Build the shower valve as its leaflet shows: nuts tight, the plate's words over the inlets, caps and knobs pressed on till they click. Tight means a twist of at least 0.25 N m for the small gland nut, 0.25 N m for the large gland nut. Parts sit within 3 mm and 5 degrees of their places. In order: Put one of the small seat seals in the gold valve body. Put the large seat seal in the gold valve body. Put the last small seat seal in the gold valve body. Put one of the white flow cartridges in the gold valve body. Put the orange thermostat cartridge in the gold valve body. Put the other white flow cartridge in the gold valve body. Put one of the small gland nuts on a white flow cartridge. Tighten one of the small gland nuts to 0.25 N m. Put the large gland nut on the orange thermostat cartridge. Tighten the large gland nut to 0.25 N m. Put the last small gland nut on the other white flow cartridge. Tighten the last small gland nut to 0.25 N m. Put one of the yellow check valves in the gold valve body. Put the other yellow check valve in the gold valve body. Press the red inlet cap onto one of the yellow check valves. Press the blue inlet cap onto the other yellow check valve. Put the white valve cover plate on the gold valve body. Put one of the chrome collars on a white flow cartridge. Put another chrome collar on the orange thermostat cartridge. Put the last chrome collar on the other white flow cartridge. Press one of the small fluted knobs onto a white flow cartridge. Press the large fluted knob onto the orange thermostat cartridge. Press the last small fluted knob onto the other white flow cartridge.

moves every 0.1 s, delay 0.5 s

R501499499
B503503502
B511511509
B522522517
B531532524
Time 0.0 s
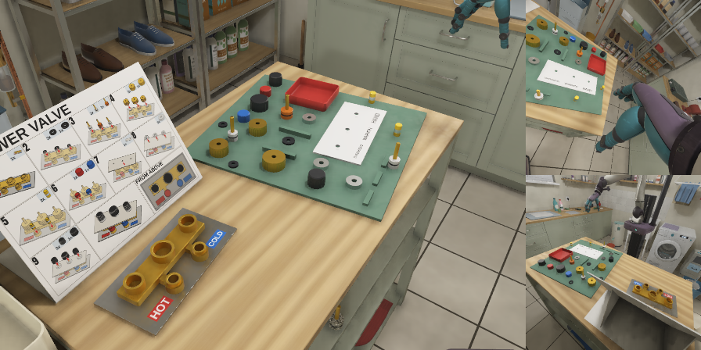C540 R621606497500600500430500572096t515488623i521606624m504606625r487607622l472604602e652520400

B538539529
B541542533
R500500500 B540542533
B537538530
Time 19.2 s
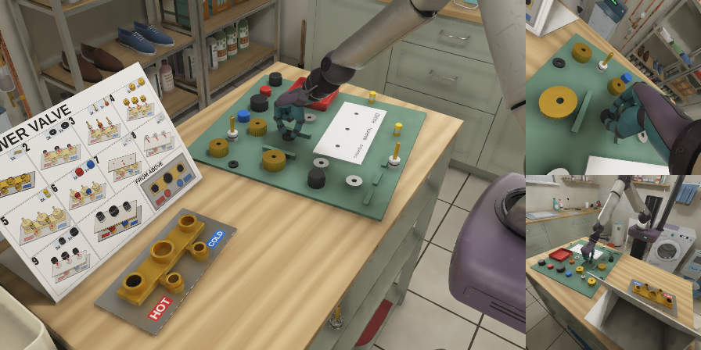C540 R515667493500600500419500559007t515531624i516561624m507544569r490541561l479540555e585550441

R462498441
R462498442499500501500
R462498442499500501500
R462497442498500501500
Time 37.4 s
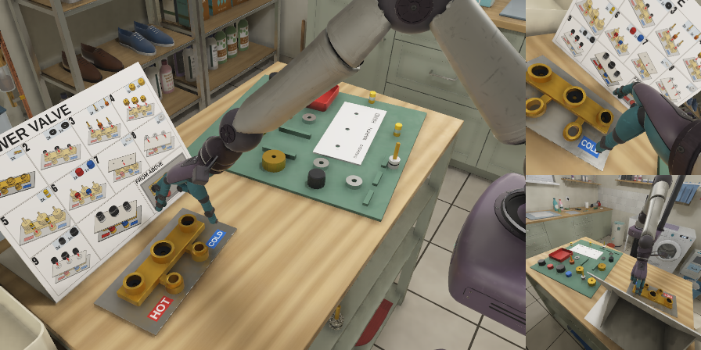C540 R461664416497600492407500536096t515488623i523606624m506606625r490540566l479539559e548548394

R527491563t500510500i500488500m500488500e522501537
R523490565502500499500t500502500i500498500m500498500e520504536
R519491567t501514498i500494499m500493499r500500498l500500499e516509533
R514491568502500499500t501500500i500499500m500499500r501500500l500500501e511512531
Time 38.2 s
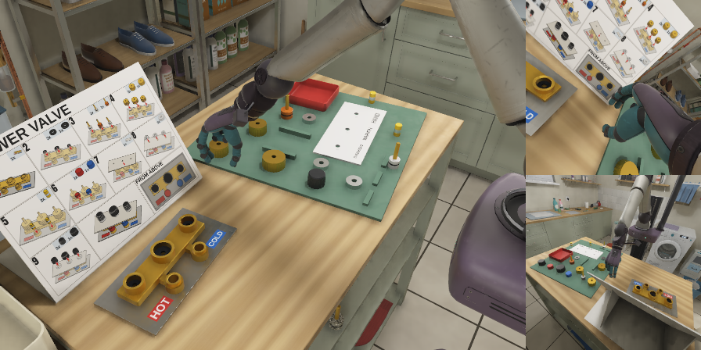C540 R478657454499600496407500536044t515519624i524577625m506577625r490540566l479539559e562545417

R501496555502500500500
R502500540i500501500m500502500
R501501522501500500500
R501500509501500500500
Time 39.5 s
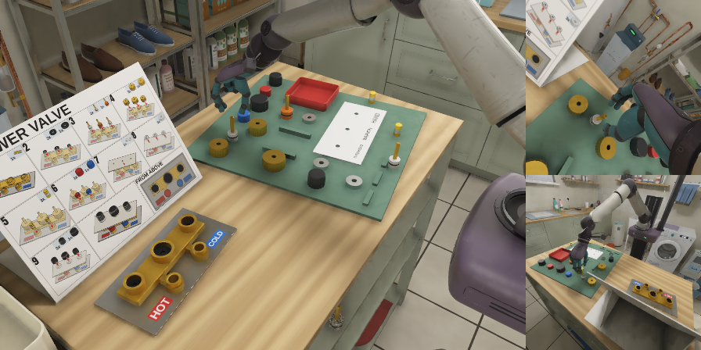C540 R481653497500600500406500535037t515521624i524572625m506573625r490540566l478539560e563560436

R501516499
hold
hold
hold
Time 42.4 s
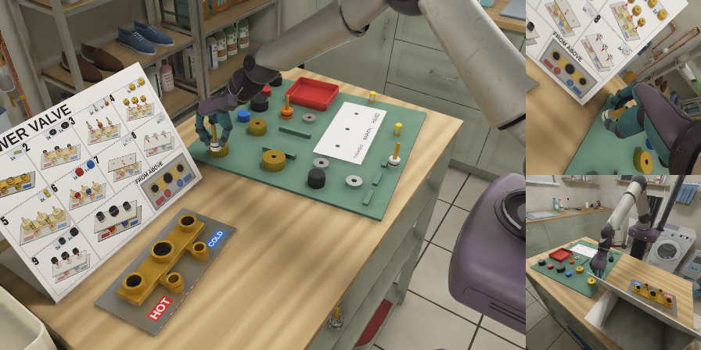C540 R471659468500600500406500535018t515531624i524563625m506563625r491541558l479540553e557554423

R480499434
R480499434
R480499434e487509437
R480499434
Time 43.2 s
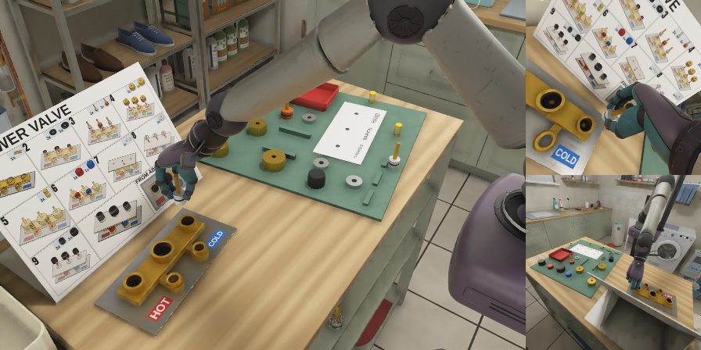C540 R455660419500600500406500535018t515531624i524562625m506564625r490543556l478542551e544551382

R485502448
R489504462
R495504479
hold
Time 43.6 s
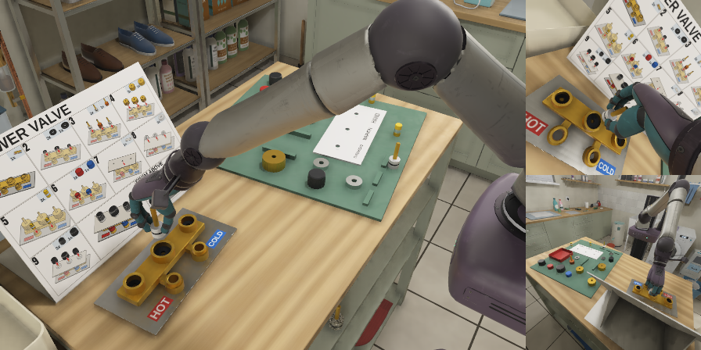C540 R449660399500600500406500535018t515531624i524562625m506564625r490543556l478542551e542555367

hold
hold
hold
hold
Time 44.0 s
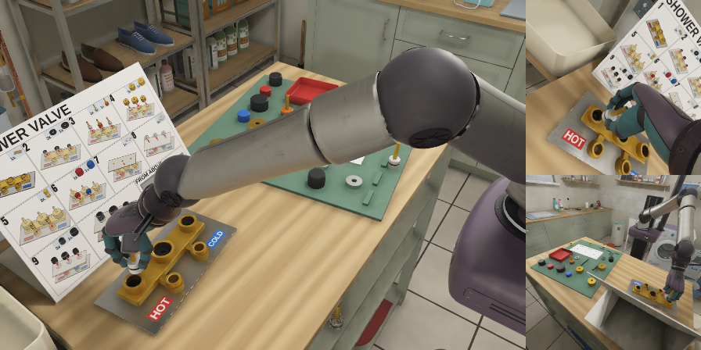C540 R442661379500600500406500535018t515531624i524562625m506564625r490543556l478542551e542562350

R501498501
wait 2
R501503500
R501507500t500522492
R501510500
R501509500
R501509500
R502508500
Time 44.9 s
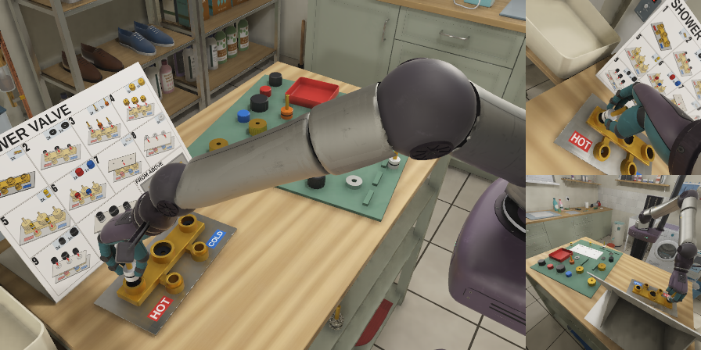C540 R442661377500600500406500535018t515531624i524562625m506564625r490543556l478542551e542563350

R502508501
hold
hold
Rt501517494i498492497m500491496
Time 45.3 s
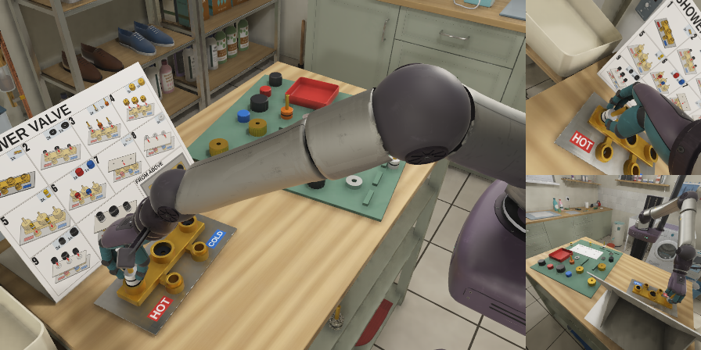C540 R442664377500600500406500535018t514530624i524562625m506563625r490543556l478542551e541565350

R501498501t500506498i499497499m500497499
Rt500499500i500501500m500501500
R502496502t500497500i500503500m500503500
R507489510t500496500i500505500m500505500
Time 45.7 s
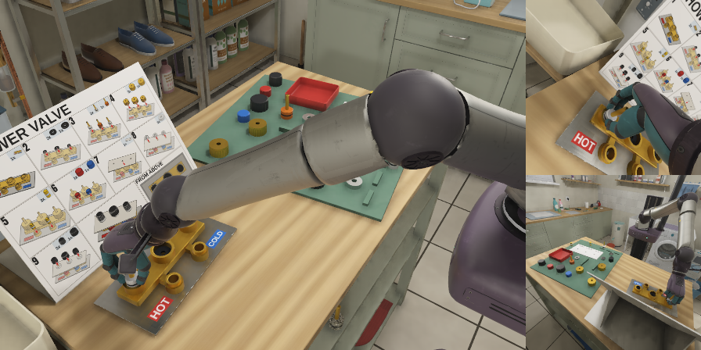C540 R442667377500600500406500535018t514530624i524562625m506563625r490543556l478542551e540566350

R513482522t500487500i500514500m500513500r500500503l501498503
R521482538t501489500m500511500r500499504l500499503
R527487550t501492500i500508500m501507500r500498507l501498505
R531493558t501498500r500499504l500499503
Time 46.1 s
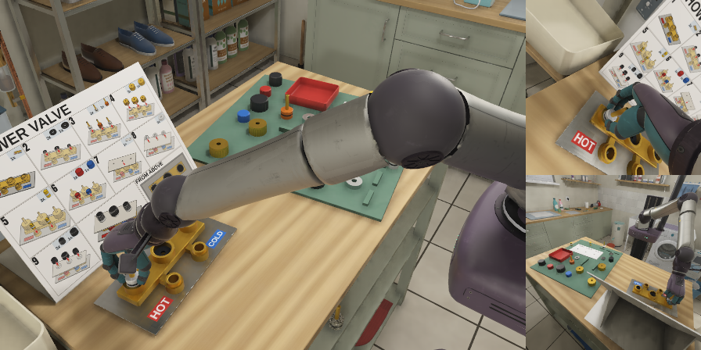C540 R442667377500600500406500535020t514529624i524563625m506564625r490543556l478542551e540566350

R532495560r500500504
R533495561r500500502l501499503
R533494560r500500502
R533494561r500500502
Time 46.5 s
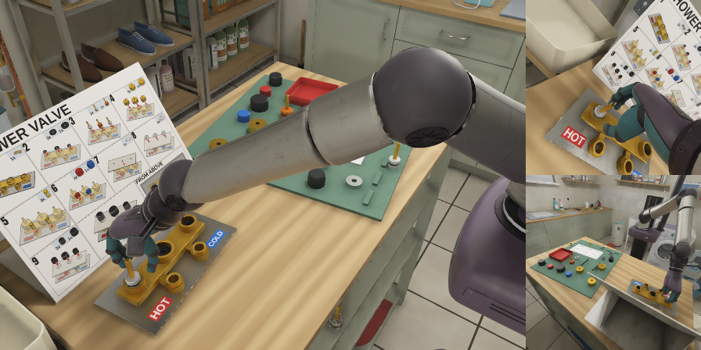C540 R445662384500600500406500535042t514519624i524575625m506575625r490542558l478541553e542560355

R532494561r500500502l500500502
R532494561
R533495561r500499501
R533495561
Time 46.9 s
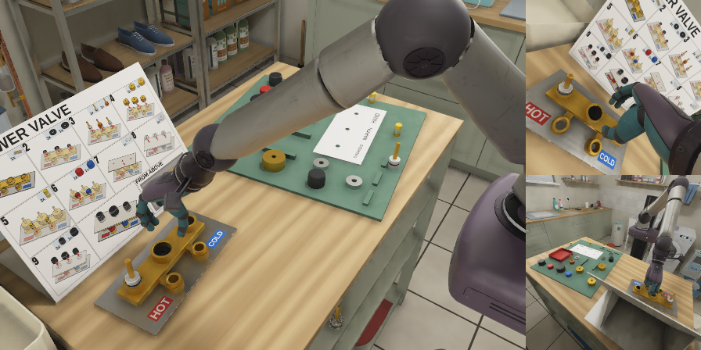C540 R457660407500600500406500535046t515517624i524577625m507577625r490541564l479539557e546548378

R533495561
R532494561
R533494561e528502544
R533494561e528504541
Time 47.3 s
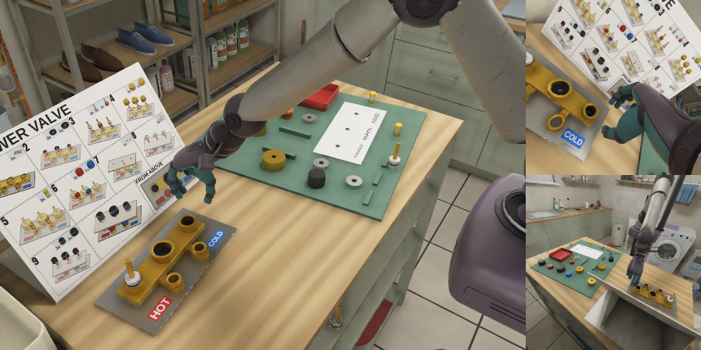C540 R466659426500600500406500535046t515517624i524577625m507577625r490541566l479539559e551545394

R533495560
R533495560
R532495561
R532495561
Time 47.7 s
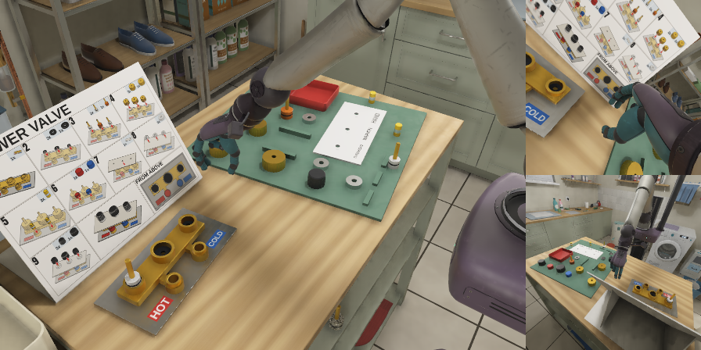C540 R478657450500600500406500535046t515517624i524577625m507577625r490540566l479539560e563543416

R532495561
R532495561
R533495560
R533495560
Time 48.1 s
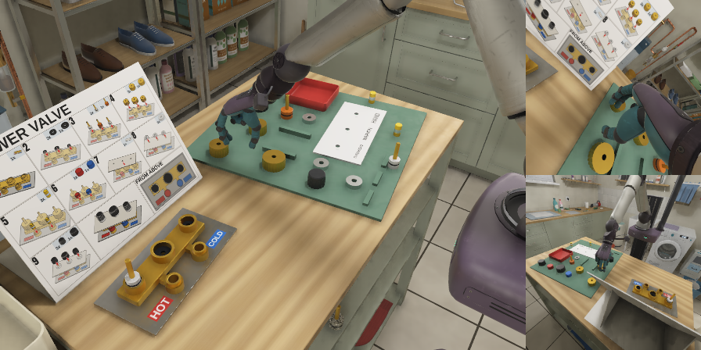C540 R488655468500600500406500535046t515517624i524577625m507577625r490540566l479539560e571544426

R533495560
R532495560
R531496558
R526499547
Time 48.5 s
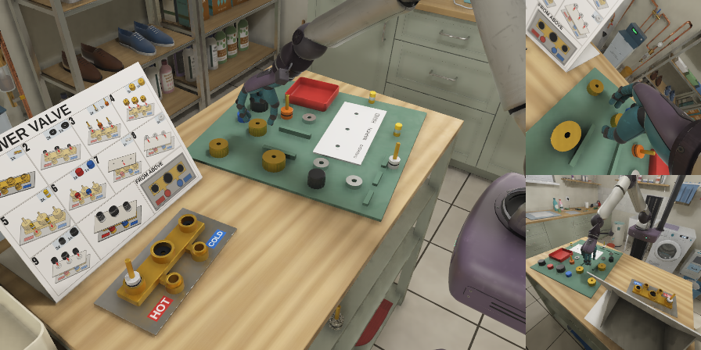C540 R499654490500600500406500535046t515517624i524577625m507577625r490540566l479539560e579549438

R519502534
R510503518
hold
R501500501
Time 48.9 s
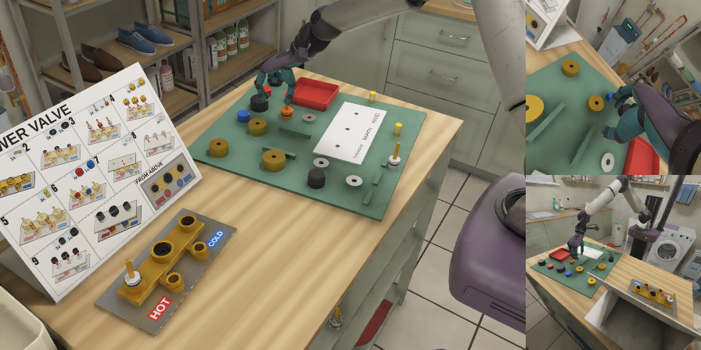C540 R509652511500600500406500535046t515517624i524577625m507577625r490540566l479539560e586556447

hold
hold
hold
hold
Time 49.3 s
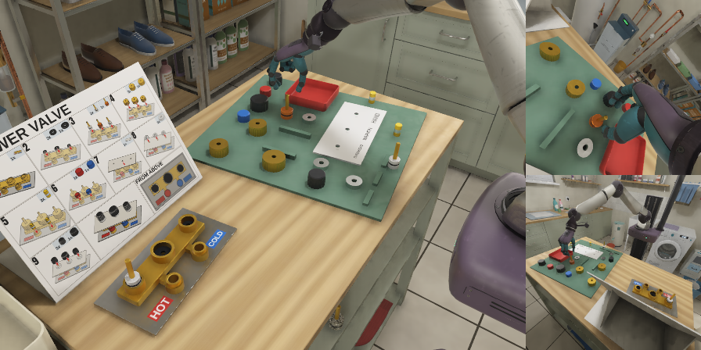C540 R517653525500600500406500535046t515517624i524577625m507577625r490540566l479539560e589563453

R500499498
R499499497
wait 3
R501499499
hold
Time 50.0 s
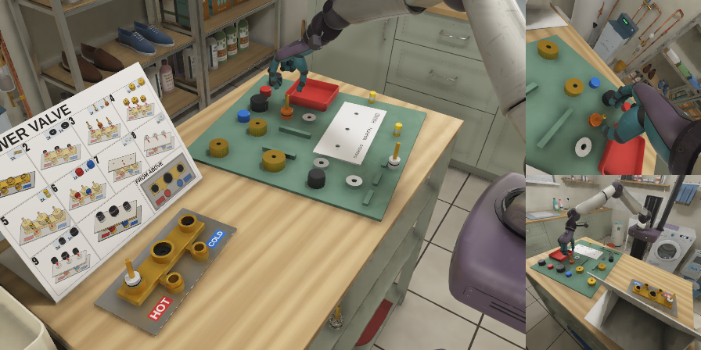C540 R517653525500600500406500535046t515517624i524577625m507577625r490540566l479539560e589563453

R501505499
R502517499
R502530499
R502538499
R501538499
R500532499
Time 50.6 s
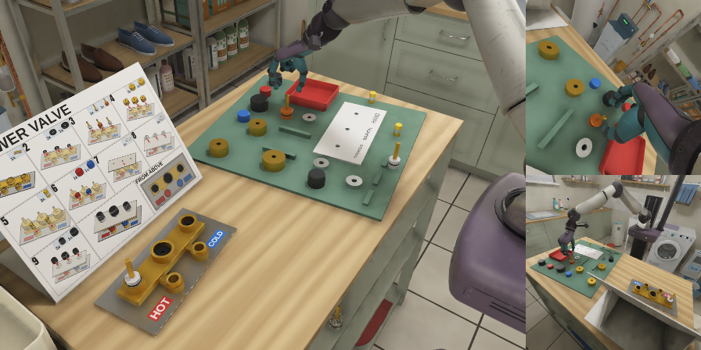C540 R517653525500600500406500535046t515517624i524577625m507577625r490540566l479539560e589563453

R500522499
hold
R501504499
hold
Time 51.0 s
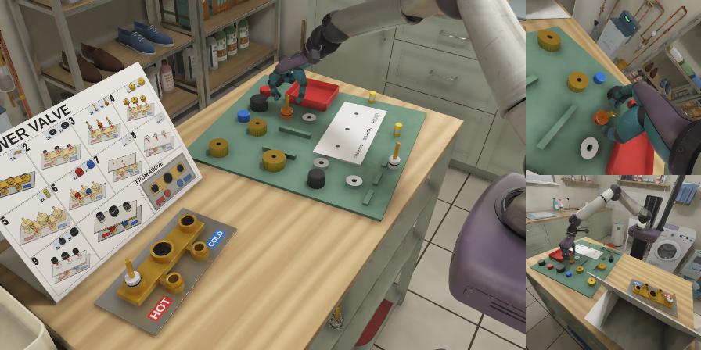C540 R517665525500600500406500535046t515517624i524577625m507577625r490540566l479539560e589570456

hold
hold
Rt500505500i500496500m500496500
R500500499
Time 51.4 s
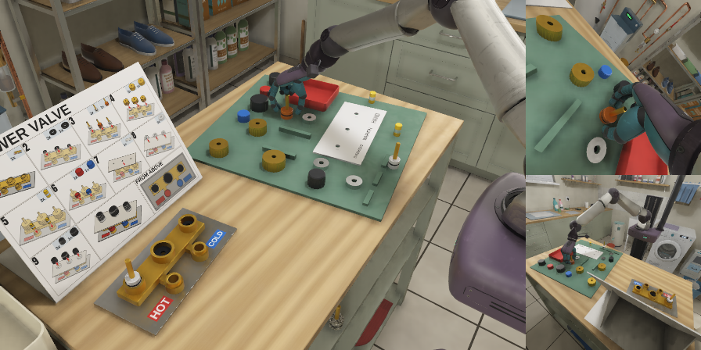C540 R517671525500600500406500535046t515517624i524577625m507577625r490540566l479539560e588573457

Ri500496500m500495500
Rt500503500i500496500m500496500
R501499499t500503500i500496500m500496500
Rm500496500
Rt500503500i500496500m500496500
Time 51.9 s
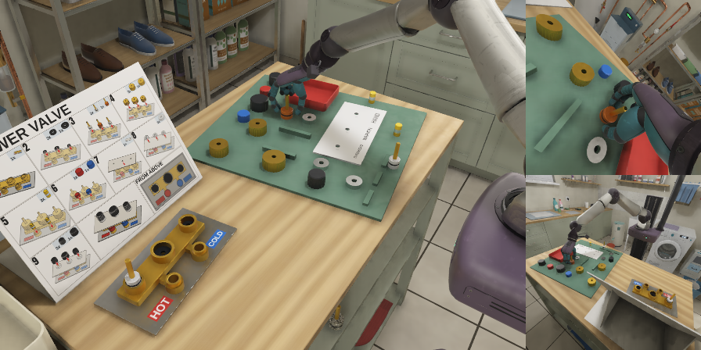C540 R517671525500600500406500535042t515519624i524575625m507575625r490540566l479539560e588573458

Rt500503500m500496500
Rt499499500i500496500m499500500
R500497498t500504499i500499500m500498499
R498485494t501515497i499495499m500494498r500500497l500500498
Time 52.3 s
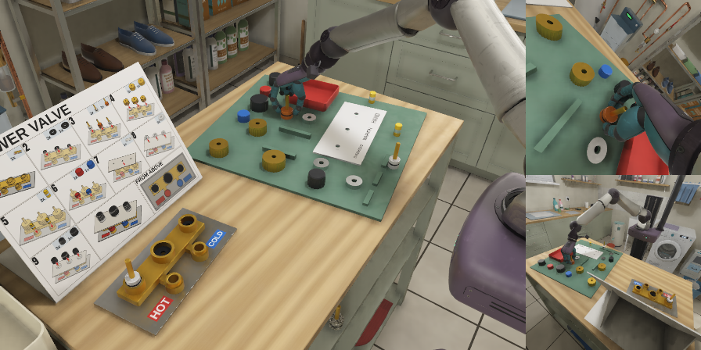C540 R517671525500600500406500535032t515523624i524570625m507569625r490540566l479539560e588573458

R495473488t502525493i498491497m500489496l501500497
R487471472t502525493i498489497m499489496r500500497
R479479457t502524492i498487496m499487495r500500497l501501497
R472489445r500500497
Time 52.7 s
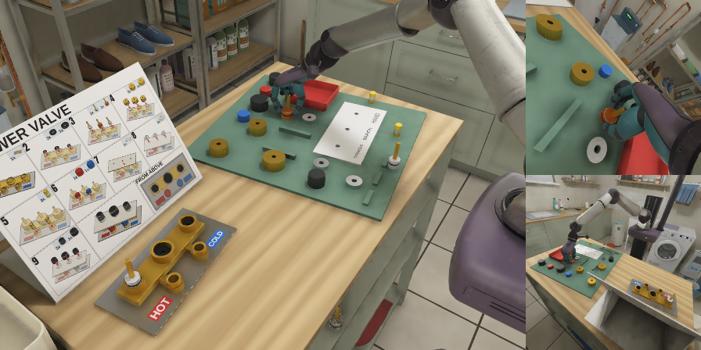C540 R517671525500600500406500535030t515523624i524567625m506568625r490540566l479539560e588573458

R470495441r500500497l500500498
R471497440r500500497l500500498
R471498440
R471497440r500501497l500501498
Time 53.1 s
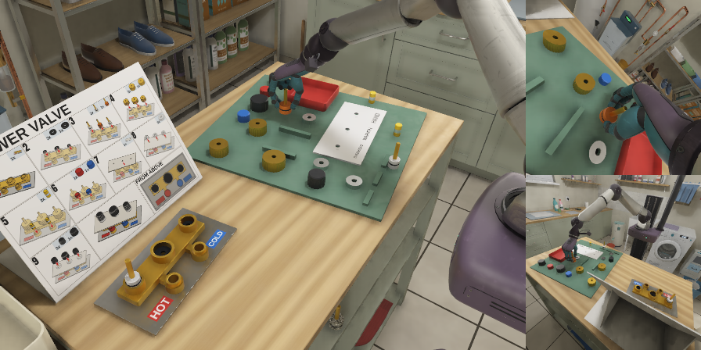C540 R514664520500600500406500535026t516526624i523568625m506567625r490540563l479539557e588567455

R471498441
R471497441
R471498441r499501499l500501498
R471497440
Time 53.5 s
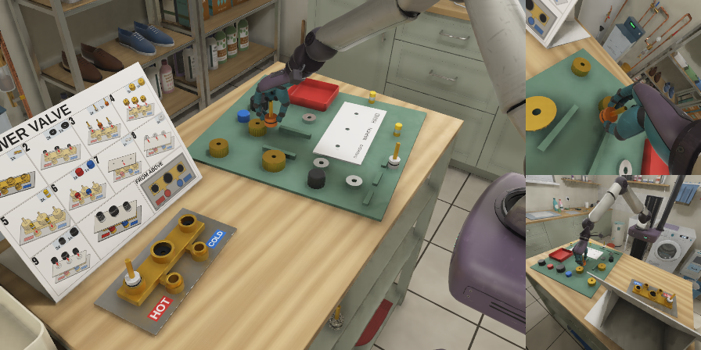C540 R504662500500600500407500535026t516526624i523568625m506567625r490540560l479540554e584557447

R471497441
R471497441r500501499
R471498441
R471498441
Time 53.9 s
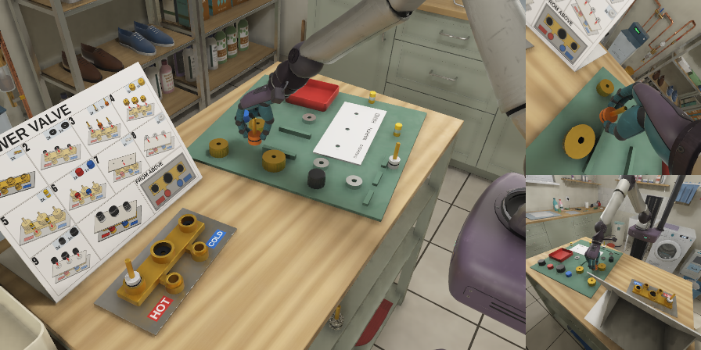C540 R492662476500600500406500535026t516526624i523568625m506567625r490541557l479541552e574549435

R471498441
R471497441
R471497441
R471497441
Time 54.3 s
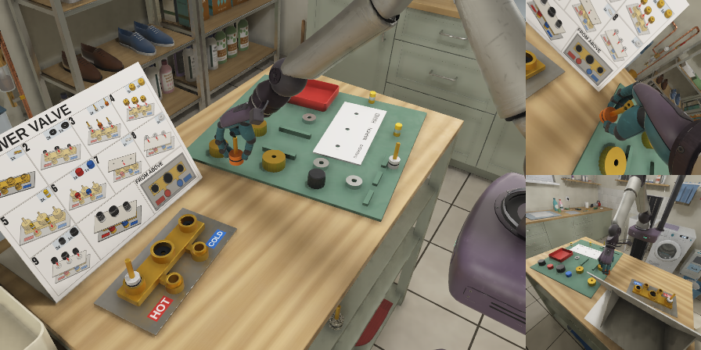C540 R482661456500600500406500535026t516526624i523568625m506567625r490542556l478541551e564546421

R471497441
R472498441t501523493r500501500l500501500e479510435
R472497442
R472497442
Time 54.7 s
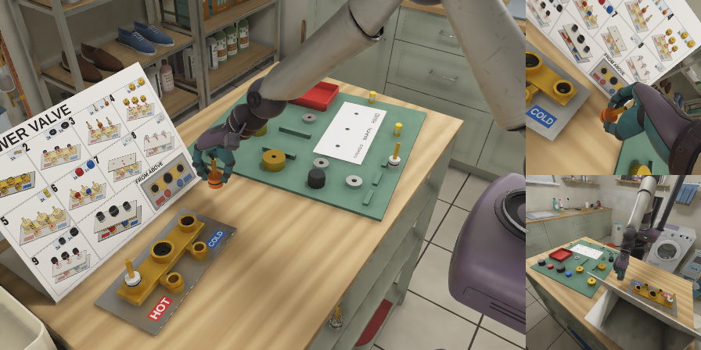C540 R472661435500600500406500535026t516526624i523568625m506567625r490542556l478541551e554545404

R473497445
R478500454
R484503467
R492504482
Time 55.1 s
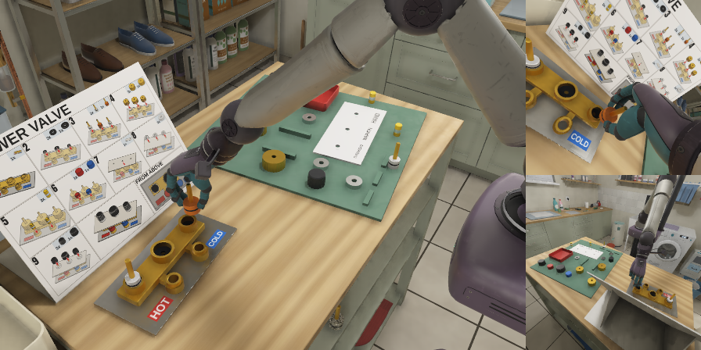C540 R463660417500600500407500535026t516526624i523568625m506567625r490543556l478542551e549546388

hold
hold
hold
hold
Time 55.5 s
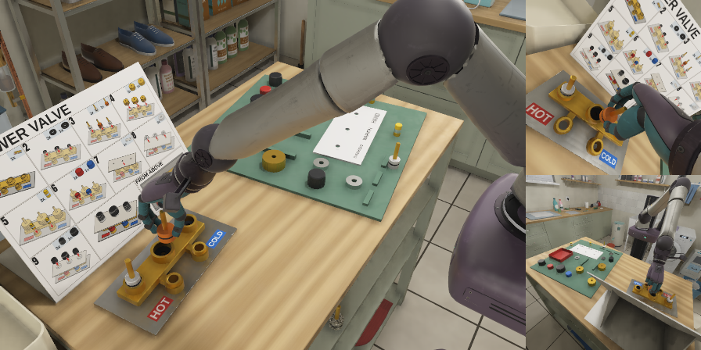C540 R453660398500600500406500535026t515526624i523567625m506567625r490543556l478542551e544553365

hold
R502499501
R502499502
hold
R502498501
hold
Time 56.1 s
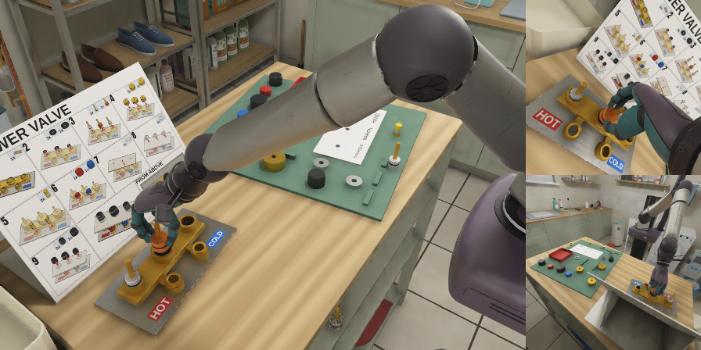C540 R452661396500600500406500535026t515526624i523567625m506567625r490543556l478542551e543554363

hold
Rt500524493m500488496
R501501501
R500505502
R500509502
R500510501
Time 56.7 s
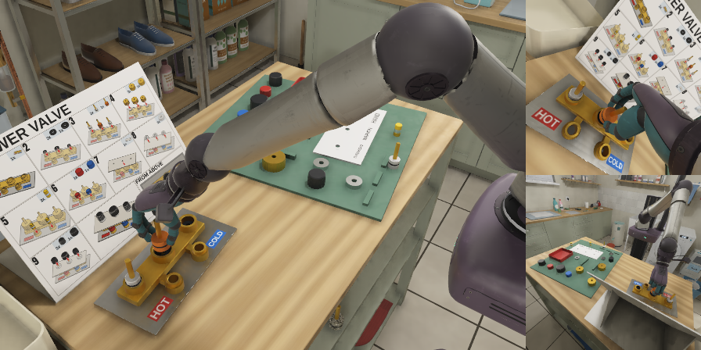C540 R452661396500600500406500535026t515526624i523567625m506567625r490543556l478542551e543554364

R501510500
R501509500
R502508501
R501504501
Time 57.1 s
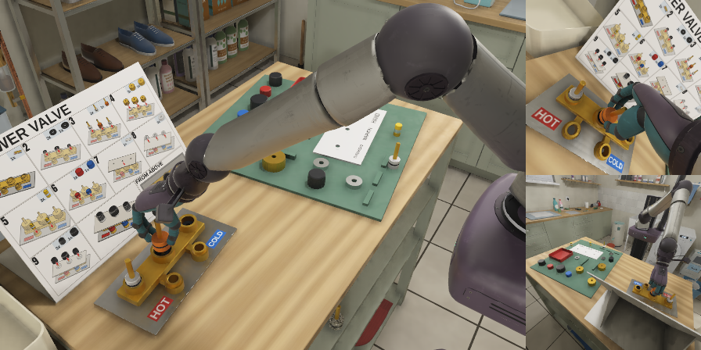C540 R452662396500600500406500535026t514526624i523567625m506567625r490543556l478542551e543554364

hold
hold
Rt501514497i500493499m500493498
R502499500t500501500i500499500m500499500
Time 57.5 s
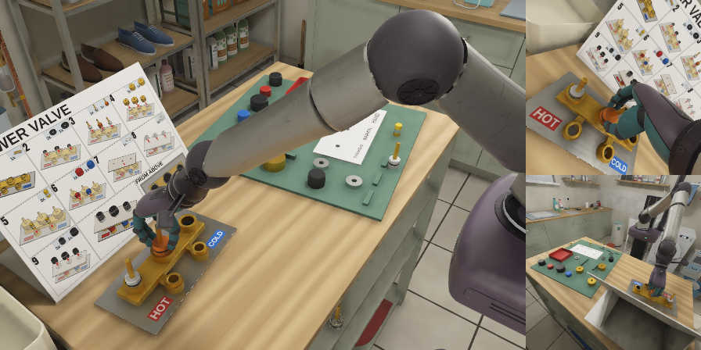C540 R452665396500600500406500535026t514526624i523567625m506567625r490543556l478542551e541556365

Rt500498500i500502500m500502500
R502496500t500497500i499505500m500504500
R502481501t500492499i500509500m500510500r500499502l500499501
R505464502i500509500m500509500l500499503
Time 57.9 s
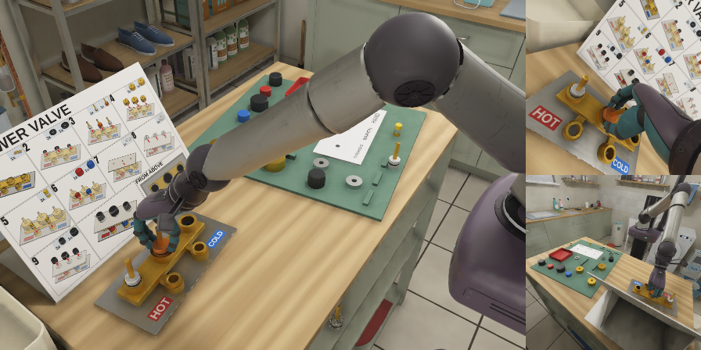C540 R452667396500600500406500535026t514526624i523567625m506566625r490543556l478542551e541557365

R517453509t501496500i500504500m500506500r500498506l500499504
R531455516i500501500m500501500r500499504l501498506
R546470525500501500500
R555485530r500500502l500499502
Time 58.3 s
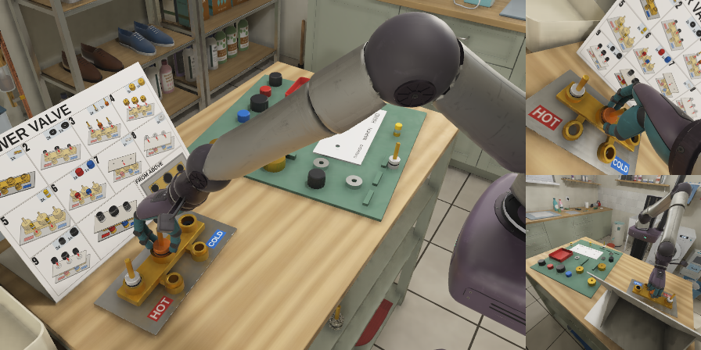C540 R452666396500600500406500535031t514523625i523569625m506568625r490543556l478542551e541557365

R560496533r500500502l500500502
R562499534500501499500r500500502
R562500534r500500502
R562501533500501500500r500500502l501500501
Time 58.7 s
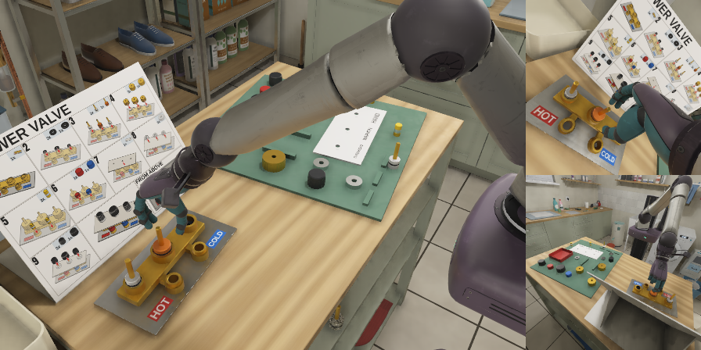C540 R456653399500600500406500535045t515517624i523576625m506577625r490541561l478541555e548547366

R562501534500501500500
R562500534500502500500r500499501
R560500533
R558500531
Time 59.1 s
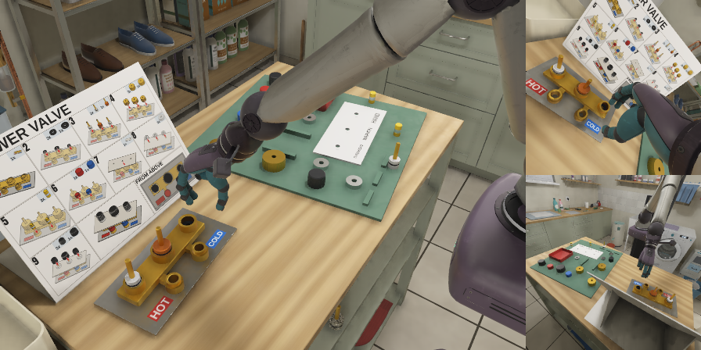C540 R478650412500600500407500537045t515517625i523576625m506576625r490541564l478539559e563533382

R556500531500501500500
R556501531
R555500531
R556501531499501500500
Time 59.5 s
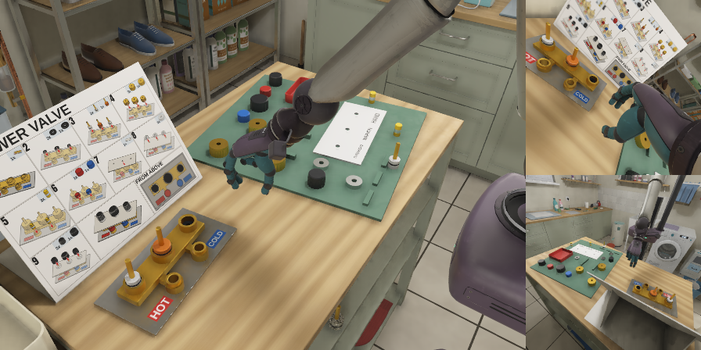C540 R497650422500600500408500538045t515517625i523576625m506576625r490541565l479539559e574529395

R556501531499502500500
R558501532
R559501532
R561500534500501500500
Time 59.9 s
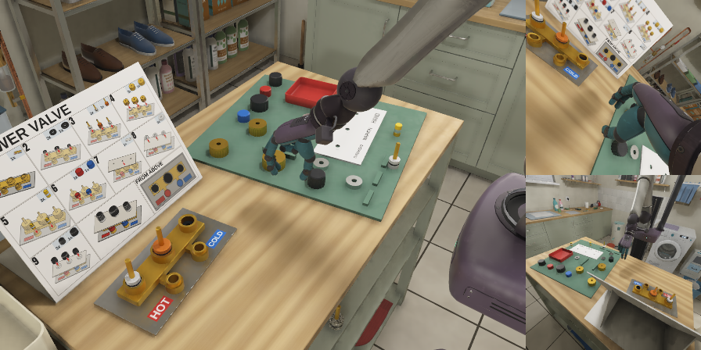C540 R518651434500600501408499539045t515517625i523576625m506576625r490540566l479539559e594526411

R562501534500502500500
R562501534
R562501534
R562500534500501500500
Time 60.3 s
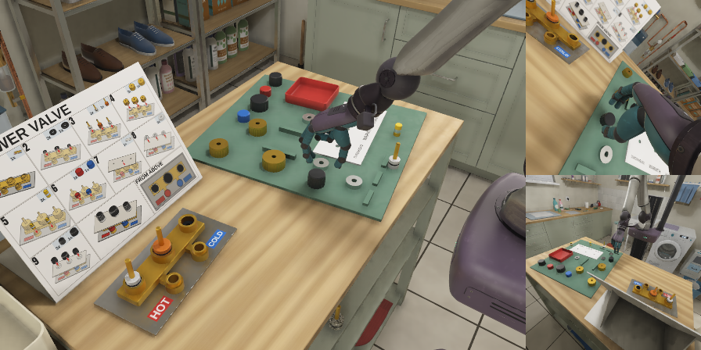C540 R535651444500600500408500540045t515517625i523576625m506576625r490540566l479539559e609527418

R558501531
R547504525500501500500
R532506517500501499500
R517505509
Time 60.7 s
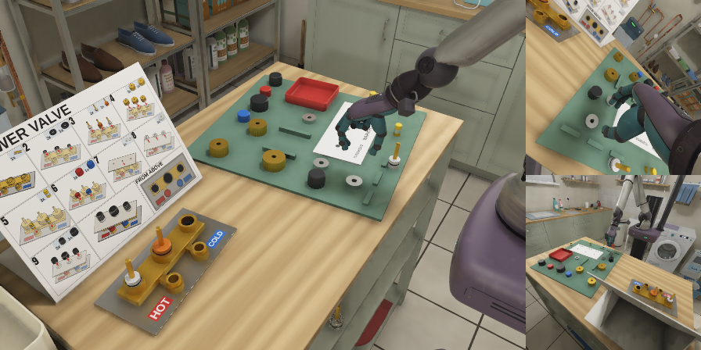C540 R558652457500600500409500542045t515517625i523576625m506576625r490540566l479539559e639534422

hold
hold
hold
hold
